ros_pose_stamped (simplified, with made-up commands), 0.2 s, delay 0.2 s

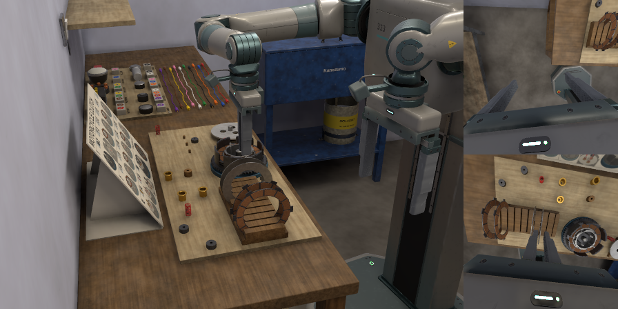R 533 -52 975, 0 0 -100, -18 -98 0, 16. L 455 392 1080, 0 0 -100, 0 -100 0, 128. Base. Camera 1021 976 1552, -36 -81 -46, -91 41 -2
right_pose: {position: {x: 0.5329, y: -0.0517, z: 0.9753}, orientation: {x: 0.996, y: -0.088, z: -0.002, w: 0.001}}
right_gripper: {position: 0.0158}
left_pose: {position: {x: 0.4552, y: 0.3918, z: 1.0801}, orientation: {x: 1.000, y: 0.000, z: -0.001, w: 0.001}}
left_gripper: {position: 0.1280}
base: {forward: 0.0000, left: 0.0000, turn_left: 0.000}

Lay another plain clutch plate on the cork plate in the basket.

right_pose: {position: {x: 0.5329, y: -0.0519, z: 0.9501}, orientation: {x: 0.996, y: -0.088, z: -0.002, w: 0.001}}
left_pose: {position: {x: 0.4552, y: 0.3917, z: 1.0801}, orientation: {x: 1.000, y: 0.001, z: 0.000, w: 0.000}}
base: {forward: 0.0000, left: 0.0001, turn_left: 0.000}
